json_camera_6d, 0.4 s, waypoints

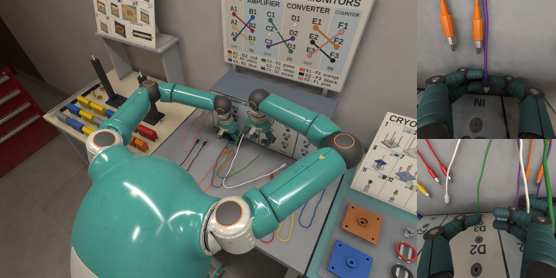R 203 8 1003, 15 58 80, -83 -37 43, 18, tips 0 -18 129, 12 17 130, -12 17 130. L 101 8 1155, 19 60 78, -82 -34 46, 9, tips 0 13 130, 12 -12 130, -12 -13 131. Base. Camera 868, -10 -67 -74
{"right": {"position": [0.203, 0.008, 1.003], "rotation": [-0.541, 0.726, -0.425, -0.827, -0.367, 0.426], "gripper": 0.018, "thumb": [0.000, -0.018, 0.129], "index": [0.012, 0.017, 0.130], "middle": [-0.012, 0.017, 0.130]}, "left": {"position": [0.101, 0.008, 1.155], "rotation": [-0.538, 0.729, -0.423, -0.820, -0.338, 0.462], "gripper": 0.009, "thumb": [0.000, 0.013, 0.130], "index": [0.012, -0.012, 0.130], "middle": [-0.012, -0.013, 0.131]}, "base": [0.000, 0.000, 0.000]}

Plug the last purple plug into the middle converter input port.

{"right": {"position": [0.203, 0.008, 1.003], "rotation": [-0.541, 0.726, -0.425, -0.827, -0.367, 0.426], "gripper": 0.019, "thumb": [0.000, -0.019, 0.129], "index": [0.012, 0.017, 0.130], "middle": [-0.012, 0.018, 0.130]}, "left": {"position": [0.101, 0.008, 1.155], "rotation": [-0.539, 0.729, -0.423, -0.820, -0.338, 0.462], "gripper": 0.003, "thumb": [0.000, 0.008, 0.127], "index": [0.012, -0.008, 0.129], "middle": [-0.012, -0.007, 0.128]}, "base": [0.000, 0.000, 0.000]}
